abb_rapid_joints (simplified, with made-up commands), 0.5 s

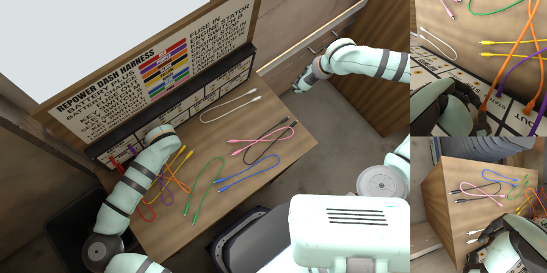R joints 81 105 -72 120 123 -65 -69, 458 -367 165, 57 -31 -76, -21 84 -50, 10, tips 14 23 90, 14 56 91, 6 36 62. L joints 88 48 -70 98 89 -89 -10, 588 119 123, 56 51 -66, -5 81 58, 2, tips 14 -28 90, 17 -47 92, 5 -38 53. Torso joints 208. Base. Camera 242 160 1075, 25 -18 -95, -60 -80 0
T_ROB_R: MoveAbsJ [80.9,105.3,-72.1,120.4,123.3,-65.4,-69.3], v10, fine, tool0;
T_ROB_R: g_MoveTo 10.4;
T_ROB_R: Set_thumb [14.5,23.0,90.0];
T_ROB_R: Set_index [14.4,55.9,91.2];
T_ROB_R: Set_middle [5.6,36.2,62.0];
T_ROB_L: MoveAbsJ [87.8,47.9,-70.0,97.8,89.2,-89.0,-10.4], v10, fine, tool0;
T_ROB_L: g_MoveTo 1.6;
T_ROB_L: Set_thumb [14.4,-28.3,90.5];
T_ROB_L: Set_index [17.2,-46.9,92.0];
T_ROB_L: Set_middle [5.4,-38.0,52.8];
Set_torso [208.3];
Set_base [0.0,0.0,0.0];

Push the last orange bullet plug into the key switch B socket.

T_ROB_R: MoveAbsJ [80.9,105.2,-72.1,120.3,123.3,-65.5,-69.2], v10, fine, tool0;
T_ROB_R: g_MoveTo 10.6;
T_ROB_R: Set_thumb [14.9,23.2,89.9];
T_ROB_R: Set_index [14.0,55.9,91.0];
T_ROB_R: Set_middle [5.7,36.2,61.7];
T_ROB_L: MoveAbsJ [87.7,47.6,-69.9,97.0,89.0,-88.6,-11.2], v10, fine, tool0;
T_ROB_L: g_MoveTo 0.0;
T_ROB_L: Set_thumb [16.8,-41.9,83.5];
T_ROB_L: Set_index [18.3,-34.1,82.7];
T_ROB_L: Set_middle [5.4,-38.0,52.9];
